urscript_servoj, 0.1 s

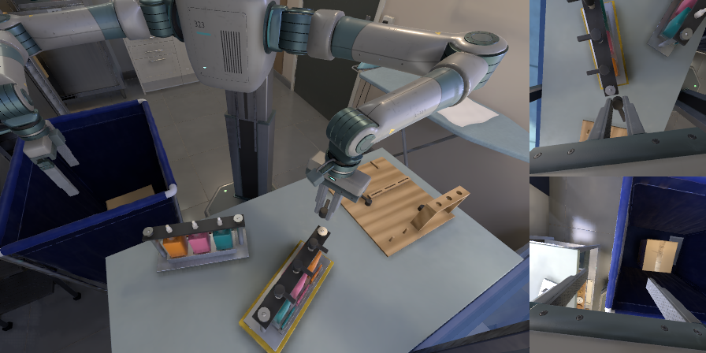R joints 85 57 -94 108 -95 84 -84, 565 -340 229, 0 0 -100, -70 -71 0, 128. L joints 104 74 -112 120 89 -81 22, 477 429 264, 0 0 -100, -40 -92 0, 22. Torso joints 860. Base. Camera 865 381 789, -64 -20 -74, -30 95 1
servoj([1.4817, 0.9971, -1.6320, 1.8927, -1.6629, 1.4586, -1.4577]) # right
rq_move(0) # right
servoj([1.8121, 1.2853, -1.9522, 2.0933, 1.5514, -1.4117, 0.3847]) # left
rq_move(211) # left
set_torso([0.860])
set_base([0.000, 0.000, 0.0000])

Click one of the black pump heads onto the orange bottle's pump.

servoj([1.4831, 0.9983, -1.6310, 1.8941, -1.6612, 1.4595, -1.4576]) # right
servoj([1.7872, 1.0984, -1.9372, 2.0189, 1.5837, -1.3684, 0.6112]) # left
rq_move(230) # left
set_base([0.000, 0.000, 0.0003])
